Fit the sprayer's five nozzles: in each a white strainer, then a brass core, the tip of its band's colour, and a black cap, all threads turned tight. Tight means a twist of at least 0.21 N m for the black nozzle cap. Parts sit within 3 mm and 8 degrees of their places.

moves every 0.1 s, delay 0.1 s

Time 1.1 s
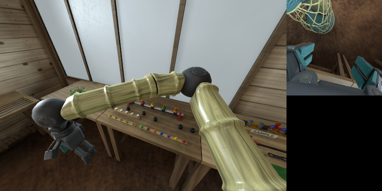C534 R434610307499600499407500536112e550542337 E521533

hold
B500500504
B501500515
B502500529
B503500543
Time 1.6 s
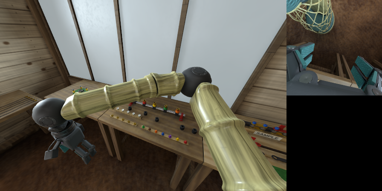C534 R434610307499600499407499536112e551542336 E521533

R498500500 B504500554
R499500499 B504500563
R499500499 B504500569
B505500573
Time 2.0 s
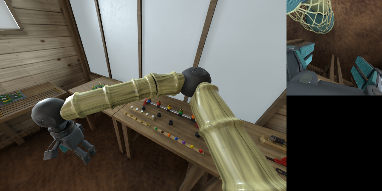C534 R433610306499600499407500536112e553542335 E521533

B505500573
B504500569
B504500562
B504500553
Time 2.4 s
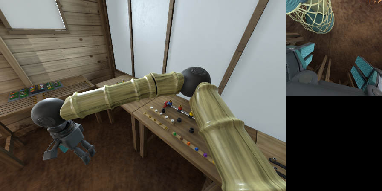C534 R433610306499600499407500536112e552542335 E521533

R501500500 B503500542
B502500529
B501500514
R501499500
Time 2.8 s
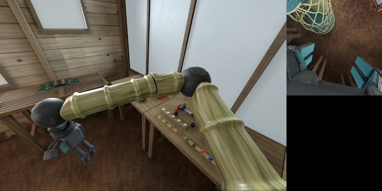C534 R433610306499600499407500536112e551542336 E521533

hold
R501500500
hold
hold
hold
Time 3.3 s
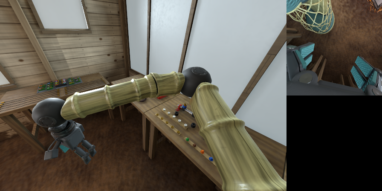C534 R434610307499600499407500536112e550542337 E521533

E488503
E462509
E428516
E398523
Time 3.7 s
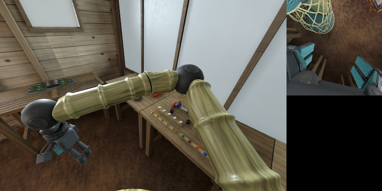C535 R427610300499600499404500528112e541542341 E516534

E381527
E381528
E399523
E432516
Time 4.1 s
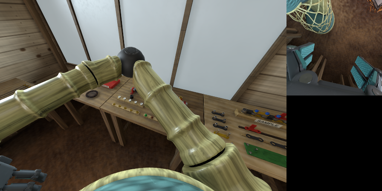C541 R402607257500600499402500479112e483539346 E488541

hold
hold
hold
hold
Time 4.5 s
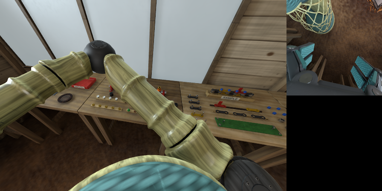C544 R398607240500600499407500463112e462538342 E478543

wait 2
R503499507500502500494
R506499516500504500491
R510499527500504500500
R513499536500504500496
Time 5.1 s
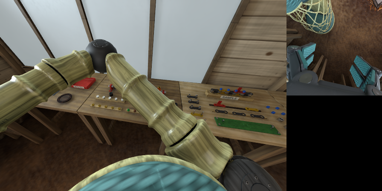C544 R399606243500600499406500465102e465538344 E478543

R516500544500504500500
R518502550500505500497
R519502552500505500500
R519503552501504499496
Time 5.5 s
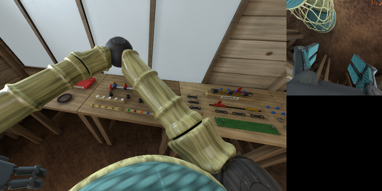C544 R406607262499600499404499471095e480539357 E478543

R519503551501504499500
R518504551500504500497
R519504551500504500500e546510523
R519505551501504500496e545510520
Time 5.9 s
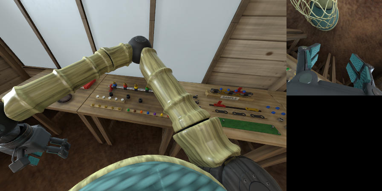C544 R414609284499600499403499477087e500542369 E478543

R518505551501505499500e545509518
R518506551501505499497
R518506551501504500500
R518506551500504500496
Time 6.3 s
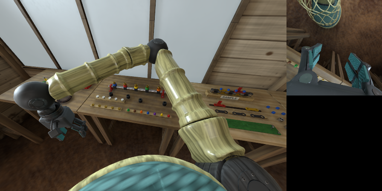C544 R423611307500600499401500484080e521546378 E478543

R518506551500505500500
R518507551501505500497
R518508551501504500500e537511505
R518509550501504499496e536513505
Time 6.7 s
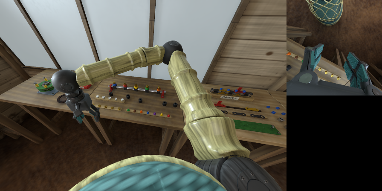C544 R431614330499600499400499491072e540549382 E478543

R518510550500504499500
R518509551500504500497
R518510550501505500500
R518511550501505500496
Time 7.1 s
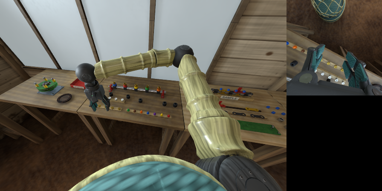C544 R439619352500600499400500497065e556555383 E478543

R517513550501504500500e527513500
R517513550501504500496
R517515549501504500500
R516517549501504500497
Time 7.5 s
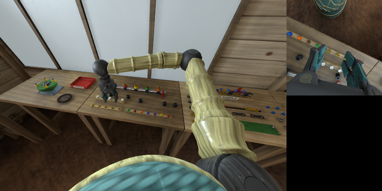C544 R447625375500600499400500504057e567560383 E478543

R516519548500505500500
R516521546500505500496
R513522538501504500500e508516500
R509521528501504500497e506514500
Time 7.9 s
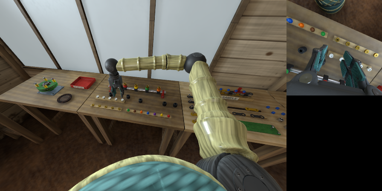C544 R455633396500600499401500511049e574564382 E478543

R505517518501504500500
R503513510501504500500
R501507504501503500500
R500503502501502500500
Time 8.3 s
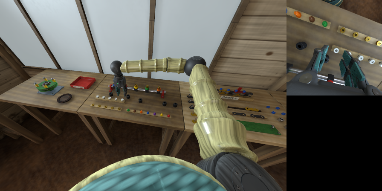C544 R458641405500600499401500516046e576569382 E478543

hold
R500500500500500500497
hold
hold
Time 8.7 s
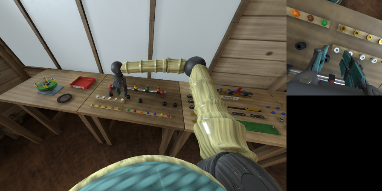C544 R458642406500600500402500518043e576569382 E478543

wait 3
R499499499
hold
hold
R499500500
hold
hold
R497501500
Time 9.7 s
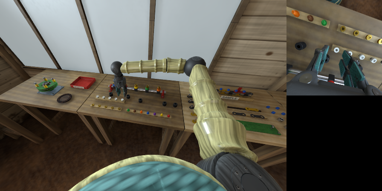C544 R458642406500600500402500518043e575569382 E478543

R494502501
R494505501
R495507501
R496510500
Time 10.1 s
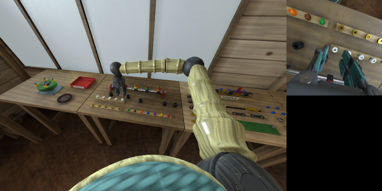C544 R456644406500600500402500518043e574570383 E478543

R498513499
R499515499
R500515500
R500515500
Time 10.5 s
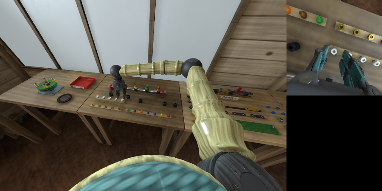C544 R455649406500600500402500518043e572572383 E478543

R500514500
R500514500
R500514500e501511501
R500510500
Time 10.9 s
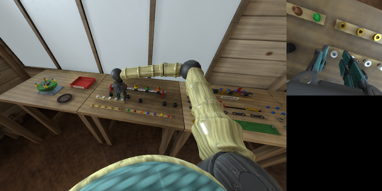C544 R455656406500600500402500518043e572575383 E478543

R500505500500501501500
hold
hold
hold
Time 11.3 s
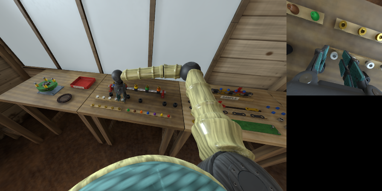C544 R455658406499600500402499519043e572577383 E478543

R499500500500500499471
hold
hold
hold
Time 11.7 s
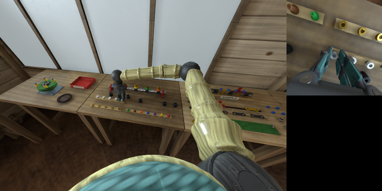C544 R455658406500600500402500519019e571577383 E478543

hold
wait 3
R500496499
R500490499
R500481500
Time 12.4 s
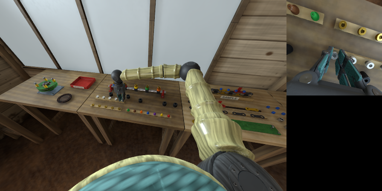C544 R455657406500600500402500519019e572577383 E478543

R502474500
R514466503
R527462507
R537463511e536485491
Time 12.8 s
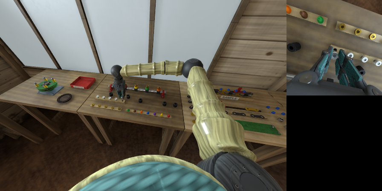C544 R458647407500600500402500519019e575571383 E478543

R543470513500500500500e540489489
R546476514e540494488
R548479514
R549485514
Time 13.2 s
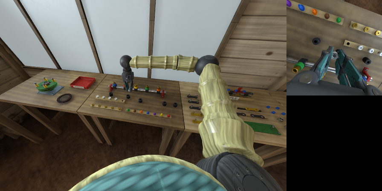C544 R476633412499600500402499519019e592566378 E478543

R550488515
R551490515
R551492515e536501482
R551495515e534505482
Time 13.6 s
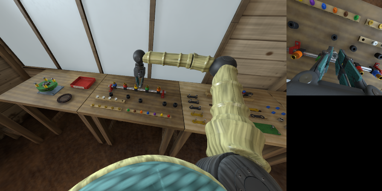C544 R498627419499600500402499519019e609564371 E478543

R551497516
R551500516
R550503515
R543506513
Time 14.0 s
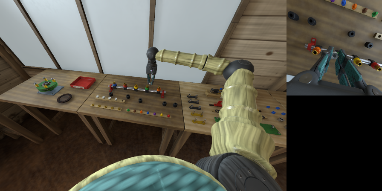C544 R521626426499600500402500519019e624565362 E478543

R533507510
R522508507
R513507504
R507505502e503505498
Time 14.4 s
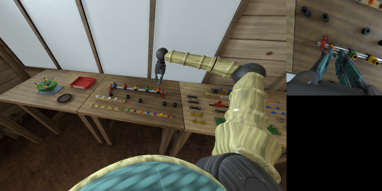C544 R536629431500600500402500519019e632567357 E478543

Re502506499
R500501500
hold
R499500499
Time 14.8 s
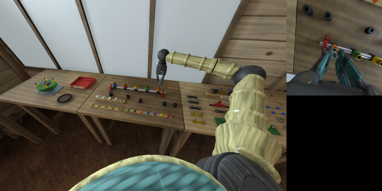C544 R539631431500600500402500519019e633569356 E478543

hold
hold
hold
R500503500
R500507500
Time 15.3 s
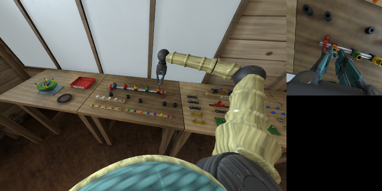C544 R539631431500600500402500519019e633569356 E478543

R500511500
R500512500
R499513500
R499513500
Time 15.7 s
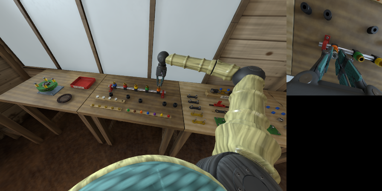C544 R539635432500600500402500519019e633570356 E478543

R499513500
R499510499
R499507499
R499504499
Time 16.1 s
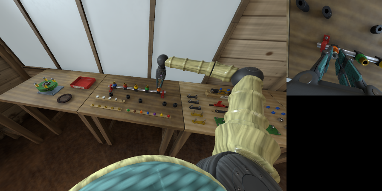C544 R539641432500600500402500519019e632572356 E478543

hold
hold
R499501499500500500525
R499500499
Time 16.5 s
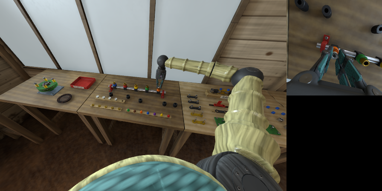C544 R539642432500600500402500519019e632572356 E478543

hold
R499498499
R500494499
R498489499
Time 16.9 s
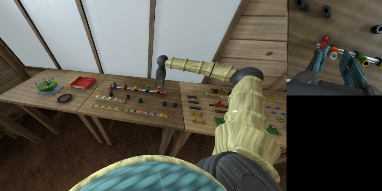C544 R539641432500600500402500519044e632572356 E478543

R488483494
R477480487
R466483481
R460488477
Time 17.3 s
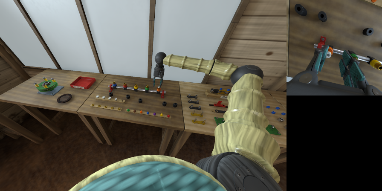C544 R532634428500600500402500519044e631569357 E478543

R456493476e480498514
R455497476e478500515
R455502475e475499516
R455503475e474499516
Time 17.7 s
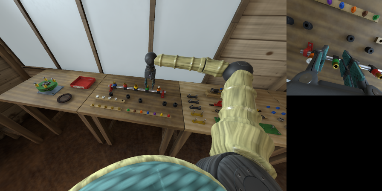C544 R513632418500600500402500519044e622567363 E478543

R456505475
R456507476
R456510476
R456511476
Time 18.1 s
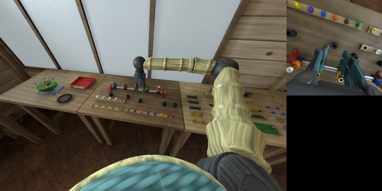C544 R494635407500600500402500519044e610567370 E478543

R457512476e468505514
R458513476e465509514
R458516477
R458517478
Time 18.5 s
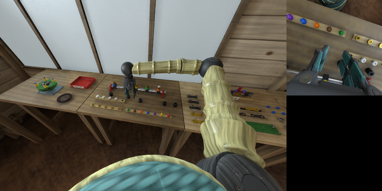C544 R475640397500600500402500519044e595568377 E478543

R459521477
R461522479
R468523483e470513507
R476521487e476516505
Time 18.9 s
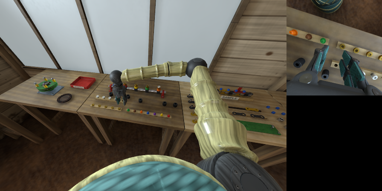C544 R457650387500600500402500519044e578571382 E478543

R485516492e486512504
R491511495e492506502
R497508497e497505501
R498502499e499501501
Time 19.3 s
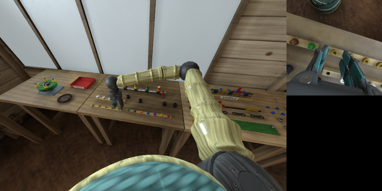C544 R451657384500600500402500519044e570577384 E478543

R499501500
hold
hold
R500500499
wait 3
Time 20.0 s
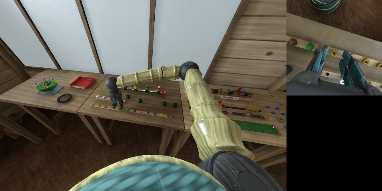C544 R451657384500600500402500519044e570577384 E478543

R500503500
R501506500
R500510500
R500512500
R500509499
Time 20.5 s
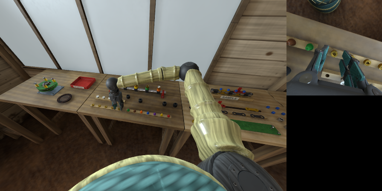C544 R451660384500600500402500519044e570578384 E478543

R500504499
hold
R500500500500500500471
hold
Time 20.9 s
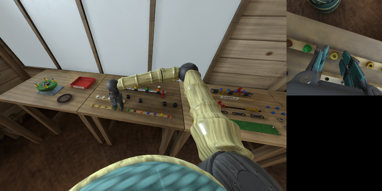C544 R451662384500600500402500519044e569579384 E478543

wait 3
R500500499500500500495
hold
hold
R499495500
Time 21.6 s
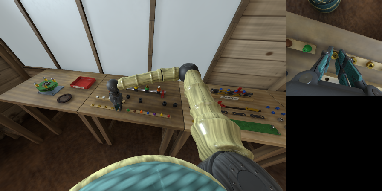C544 R452663384500600500402500519019e570579384 E478543

R501488500
R507478503
R516472508
R525468514e527486495
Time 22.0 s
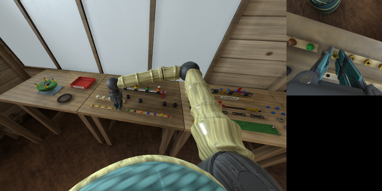C544 R453658384500600500402500519019e571576383 E478543

R532468517e533488492
R537472520
R539476520
R541477522
